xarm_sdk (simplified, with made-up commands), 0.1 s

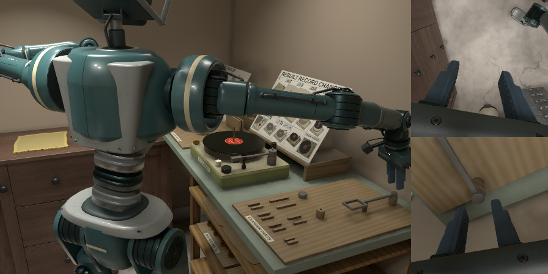R 438 -704 89, 11 -18 -98, 86 52 0, 30. L 309 330 252, 0 0 -100, -92 -39 0, 50. Base. Camera -667 -520 583, 87 36 -35, 39 -92 1
right.set_servo_cartesian([438.0, -704.3, 89.1, 179.9, 12.0, 121.1])
right.set_gripper_position(231)
left.set_servo_cartesian([309.1, 329.9, 251.7, -179.8, -0.2, -67.1])
left.set_gripper_position(389)
base.move(0.0, 0.0, 0.0)

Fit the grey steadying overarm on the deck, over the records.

right.set_servo_cartesian([439.0, -704.8, 71.9, 179.9, 12.0, 121.7])
left.set_servo_cartesian([309.4, 329.9, 251.5, -179.8, -0.2, -67.1])
base.move(-0.1, 0.0, 0.0)
